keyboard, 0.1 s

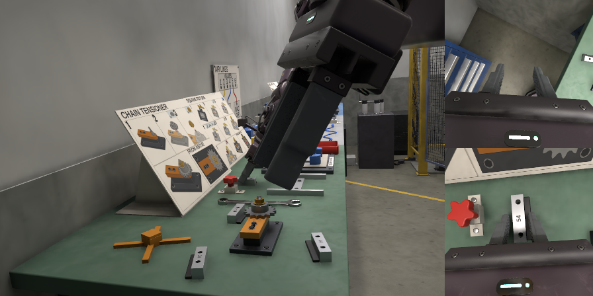R 44 295 1070, -50 85 17, 32 0 95, 31. L 37 66 280, -50 87 -3, -7 0 100, 48. Base. Camera 319, -1 18 98, 100 8 0

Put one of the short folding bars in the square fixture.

R> x23
